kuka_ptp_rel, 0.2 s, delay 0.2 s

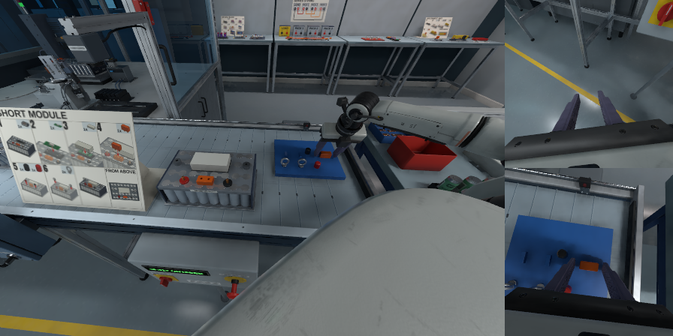R joints 111 101 -117 106 -112 70 50, 385 -600 888, 28 -24 -93, -65 -76 0, 66. L joints -38 55 -36 101 125 31 -70, 234 359 585, 64 0 -77, 0 -100 0, 44. Torso joints 359. Base. Head -36 45. Camera 136 -48 1330, 57 -42 -71, -59 -81 0

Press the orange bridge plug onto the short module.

R: GRIP(37.0)
